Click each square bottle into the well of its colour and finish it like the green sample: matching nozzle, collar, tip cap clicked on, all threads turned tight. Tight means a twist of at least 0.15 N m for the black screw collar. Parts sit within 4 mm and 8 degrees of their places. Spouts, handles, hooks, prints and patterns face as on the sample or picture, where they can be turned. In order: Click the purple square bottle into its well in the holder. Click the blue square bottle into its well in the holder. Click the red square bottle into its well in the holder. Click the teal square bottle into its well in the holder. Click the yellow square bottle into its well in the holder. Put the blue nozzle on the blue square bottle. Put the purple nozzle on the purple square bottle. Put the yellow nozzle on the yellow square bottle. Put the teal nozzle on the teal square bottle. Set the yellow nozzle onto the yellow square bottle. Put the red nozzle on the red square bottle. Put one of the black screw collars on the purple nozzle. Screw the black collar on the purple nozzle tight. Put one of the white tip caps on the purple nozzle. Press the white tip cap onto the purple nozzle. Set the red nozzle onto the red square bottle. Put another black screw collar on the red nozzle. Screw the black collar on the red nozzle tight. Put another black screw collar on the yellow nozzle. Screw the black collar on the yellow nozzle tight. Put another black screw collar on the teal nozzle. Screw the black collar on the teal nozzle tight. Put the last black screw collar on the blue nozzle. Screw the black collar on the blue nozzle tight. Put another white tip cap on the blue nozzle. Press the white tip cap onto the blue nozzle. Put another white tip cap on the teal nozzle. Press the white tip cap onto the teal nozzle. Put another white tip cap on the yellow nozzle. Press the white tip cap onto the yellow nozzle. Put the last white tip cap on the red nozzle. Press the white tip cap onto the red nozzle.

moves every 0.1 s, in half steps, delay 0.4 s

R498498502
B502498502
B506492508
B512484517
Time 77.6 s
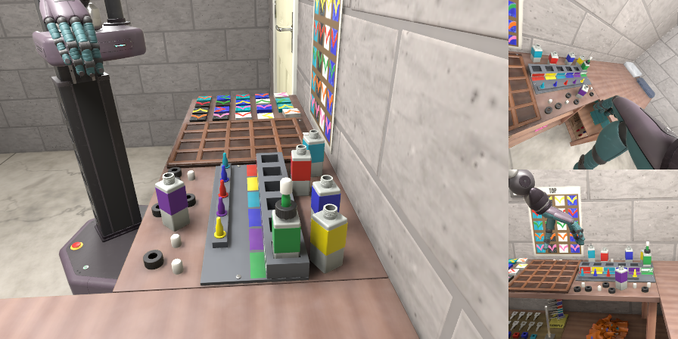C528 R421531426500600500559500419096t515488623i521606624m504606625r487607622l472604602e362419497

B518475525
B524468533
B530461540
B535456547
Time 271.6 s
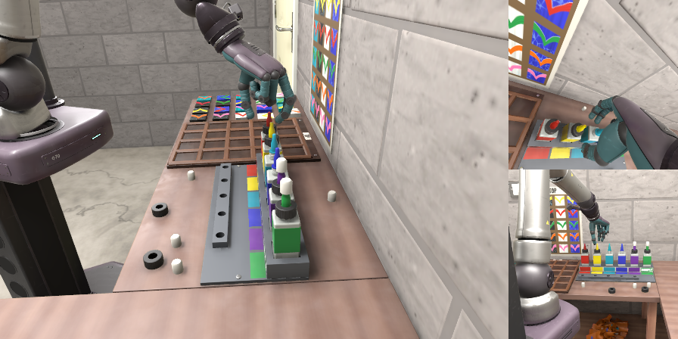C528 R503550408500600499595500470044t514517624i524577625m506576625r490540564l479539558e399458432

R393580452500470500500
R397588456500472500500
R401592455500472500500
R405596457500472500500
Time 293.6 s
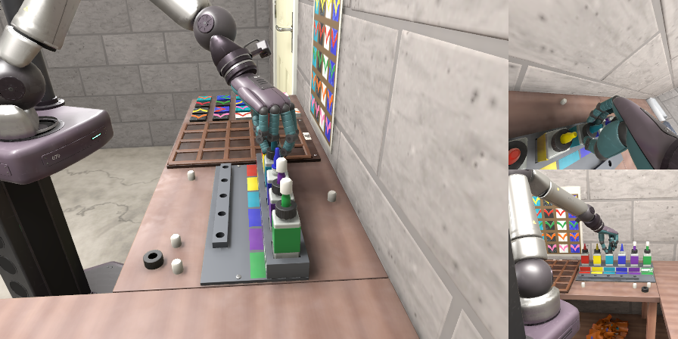C528 R510566396501599487575491435022t515529624i524565625m506566625r490540563l479539558e422473461

R498498498498568500500t506519494l500500498
R496498498498538500500t509519494i498492498r500501498l500501498
hold
hold
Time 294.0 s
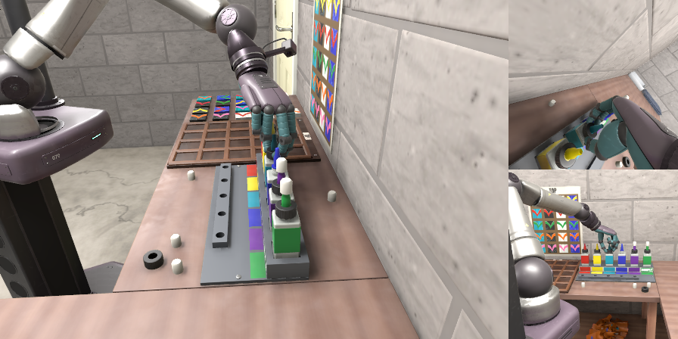C528 R510566396496599488544491410020t512529624i524564625m506566625r490540560l479540555e430487474

Rt511519494i497491497r499501499l500501499
Rt509515496i498493498m500491497
R496496498t504506499i499497499m500497499r500500499
R496496498502498500500t500499500i500501500m500501500r501499501l500499501
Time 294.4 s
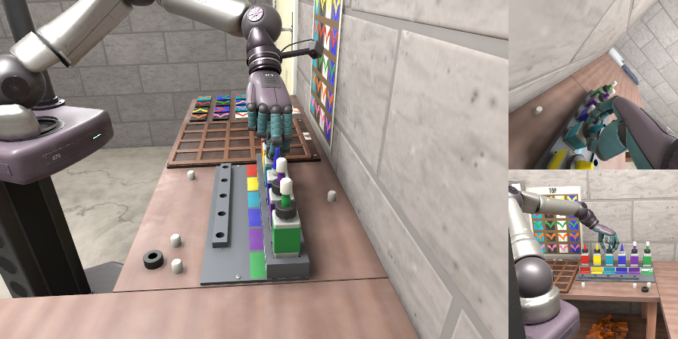C528 R510566396493599489515490402019t510530623i525563625m506565625r490541557l479540552e436496477

Rt500497500i500503500m500503500
R496492498502500500500t500496500i500505500m500505500
R496468498510502493500t502489500i500511500m500510500r500499502l501499502
R494436494519500485500t503491501i499510500m500508500r499500506l501498503
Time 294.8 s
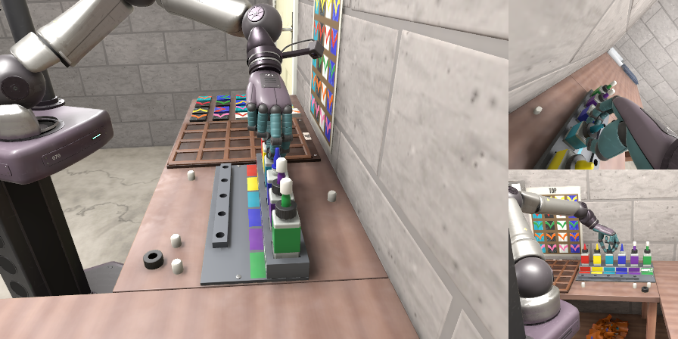C528 R510566396493599489515490402020t510529623i525564625m506566626r490542556l478541551e436497477

R483418485521488485500t504494500i499506500r499500505l501499505
R471420476514474491500t503498500r500500503
R460448468506462498500r500500502l500500502
R456478464502458500500r500500502l500500502
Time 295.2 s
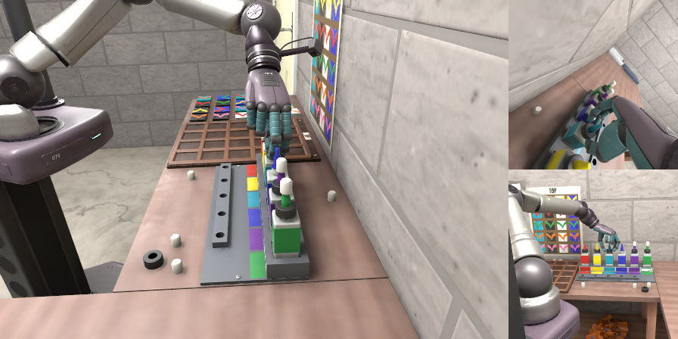C528 R510565396493599491515492401032t510523624i525570625m506572626r491540558l478540553e435495477

R454504461500456500500r500500502
R452516459500454500500r500500502
R452522459500454500500l500500501
R452526461500454500500
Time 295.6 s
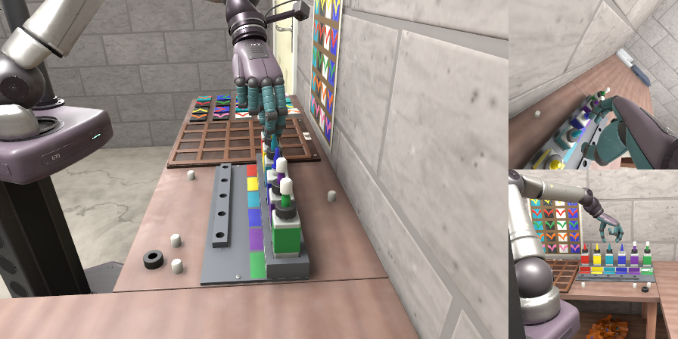C528 R506552393500600500526500403044t514517624i524576625m506576626r490540563l479539557e426481470

R452528461500454498500
R452530461500454498500
R452530461500454498500
R452530461500454500500
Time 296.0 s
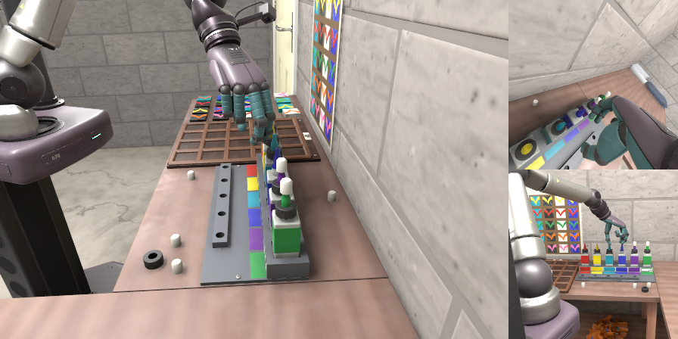C528 R498554385499600500554500416044t515517624i524576625m506576626r490540566l479539559e416468457

R452532461500452500500
R452532459500452500500e458486396
R452532459500454498500e465494404
R452534459500454500500
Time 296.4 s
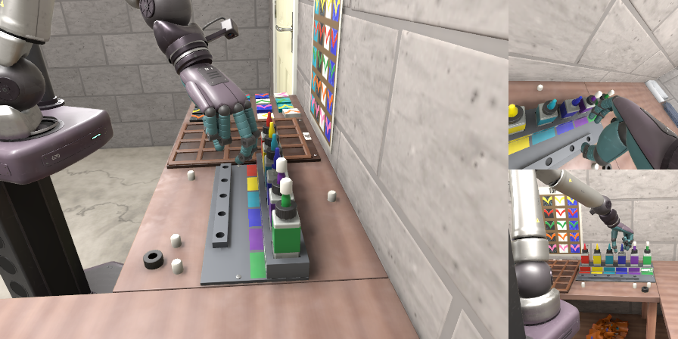C528 R491559380500600500572500431044t515517624i524576625m506576626r490540566l478539560e410462444

R452534459500454500500
R452534459500452500500
R452536461500452498500
R452536461500452498500
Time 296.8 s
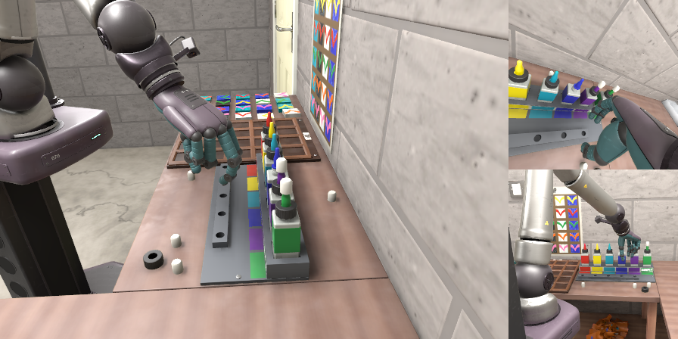C528 R483565373499600500588501453044t515517624i524576625m506576626r490540566l479539560e402459426

R452538461500454498500
R454538459500454498500
R452540461500454500500
R452540461500454500500
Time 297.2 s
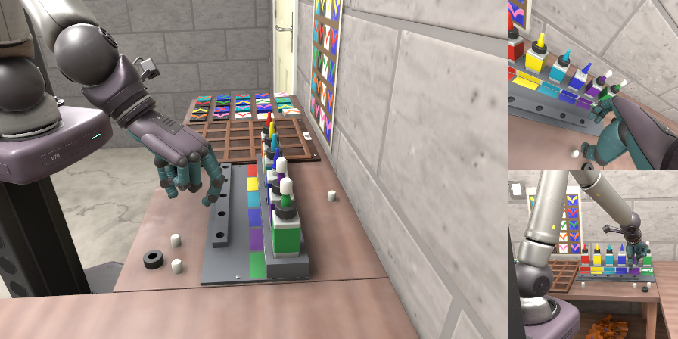C528 R475571366499600500598501479044t515517624i524576625m506576626r490540566l479539560e398461412

R456542466500458500500
R464542470500466500500
R477532481500478500500
hold
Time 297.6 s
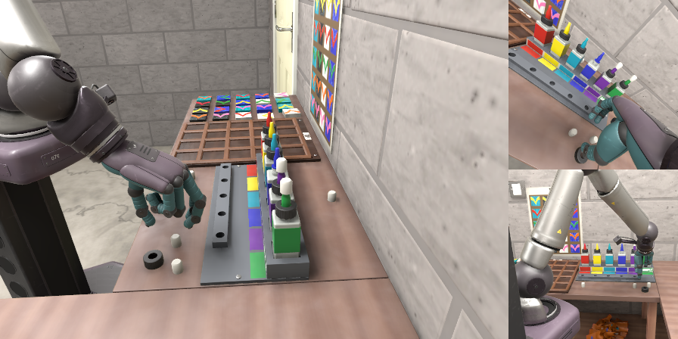C528 R466579359500600500600500510044t515517624i524576625m506576626r490540566l479539560e396466397

hold
hold
hold
hold
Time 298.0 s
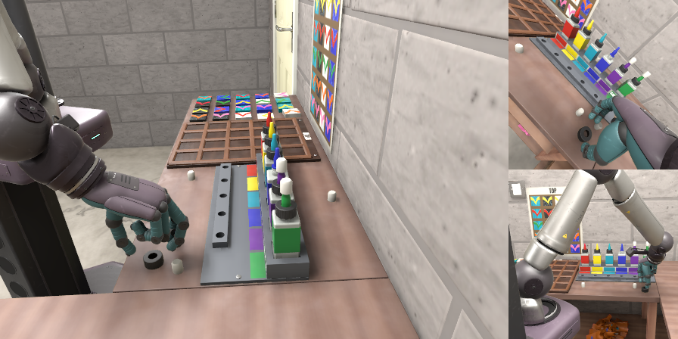C528 R461585354500600500596500528044t515517624i524576625m506576626r490540566l479539560e396470390

hold
R500498502
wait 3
R498512502t500504500i500496500m500495499
R500524502i500495500
R500528502t500504500m500495500
R500518500t500503500i500496500m500496500
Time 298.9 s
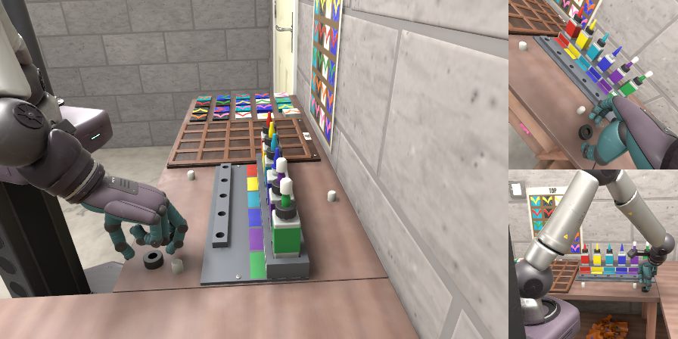C528 R461586354500600500596500529044t515517624i524576625m506576626r490540566l479539560e396470389

R498508500t500503500i500496500m500496500
Rt500503500i500496500m500495500
Rt500503500i500496500m500496500
Rt500503500i500496500m500496500
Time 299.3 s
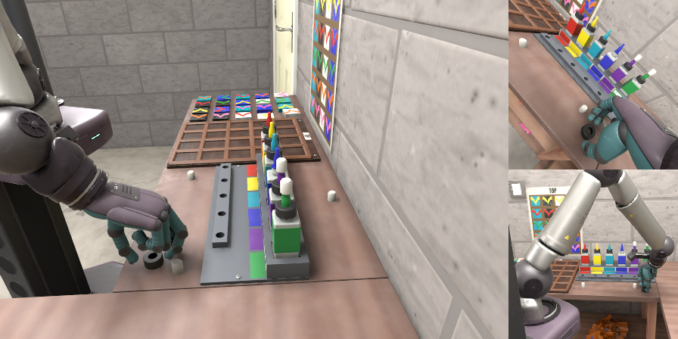C528 R461589354500600500596500529036t515521624i524572625m506572625r490540566l479539560e397472387

Rt500503500i500496500m500496500
Rt500498500i500496500m500498500
Ri500495500m500501500
Rt501505499i499499499m500498499
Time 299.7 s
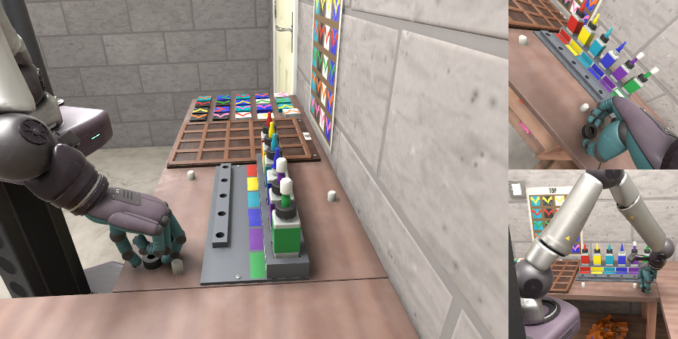C528 R461590354500600500596500529027t515524624i524567625m506566625r490540566l479539560e397472386

Rt501513498i499499499m500496498r500500497l501501498
R500496502498498500500t501509499i499500500m500497499
R506472506498490500500i500498499r500500497l501500497
R515444511500482500500t500507499i500496499m500496499r500500497l500500498
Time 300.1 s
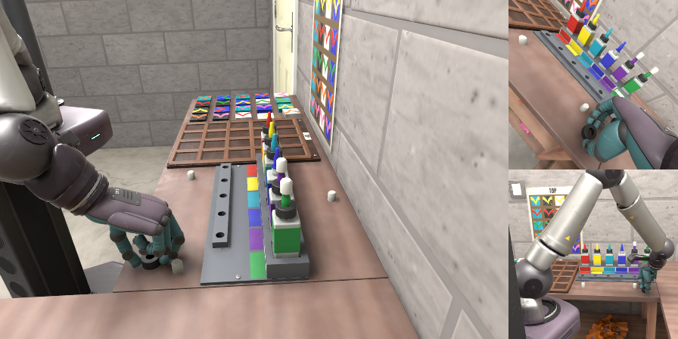C528 R461590354500600500596500529025t515523624i524563625m506564625r490540566l479539560e397472386

R531424520500470500500t500508498i499495498m500495498r500500497l500500498
R548422527500460500500t500509498r500500497l500500498
R560428535500454500500t501510498i499495499m500494498r500500497l501501498
R566432536500454500500l501501498
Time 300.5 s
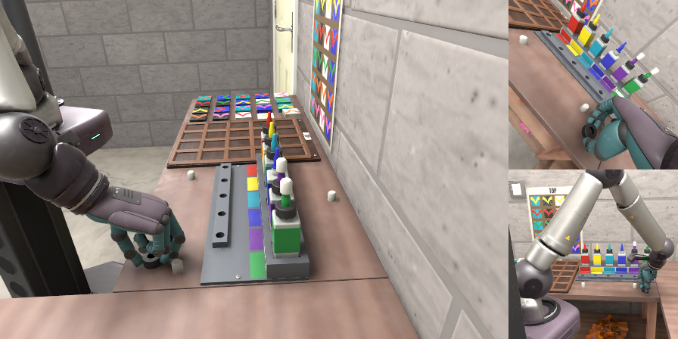C528 R461589354500600499595500531023t515526624i524565625m506564625r490540563l479539557e397472387

R566436538500454500500r500501498l500501498
R568436540500454500500
R568438540500452500500
R570440542500452500500r499501498l500501498
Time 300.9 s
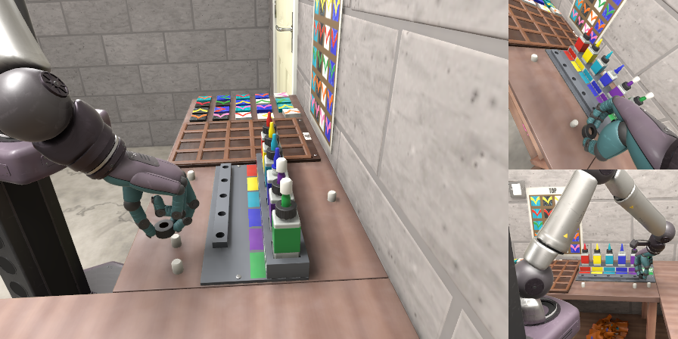C528 R470575359500600499585500553022t515526624i523564625m506564625r491540559l479540554e400470392

R570444540500452500500
R572444542500454500500
R574448542500454500500r500502499
R577450544500454500500
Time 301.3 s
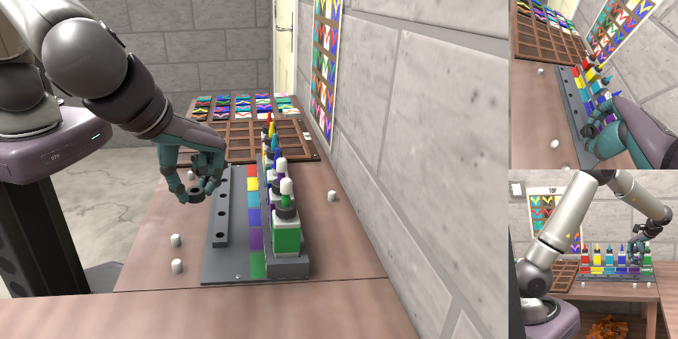C528 R482564365500600499567501574022t515526624i524564625m506564625r491541558l479541552e406473392

R579458546502452500500
R579468544500454500500
R564494536500460500500
R548514527500468500500t501511497m500494498
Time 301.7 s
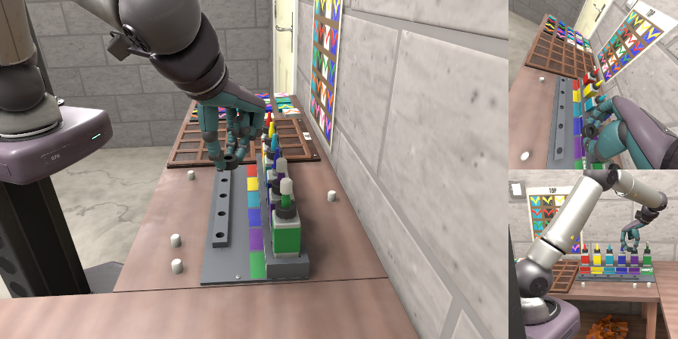C528 R495555372500600499544501590022t515526624i524564625m506564625r490542556l478542551e416479391

R525520515
R508512506500490500500
R500502502
hold
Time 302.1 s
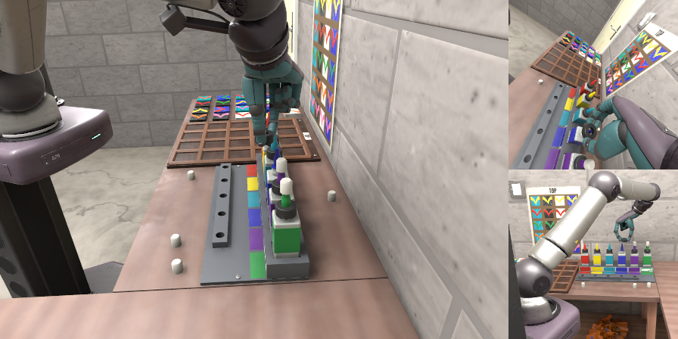C528 R507551378500600499521501598022t515526624i524564625m506564625r490543556l478542551e427488391

hold
R500512500
R500524502502502500500
R500538502
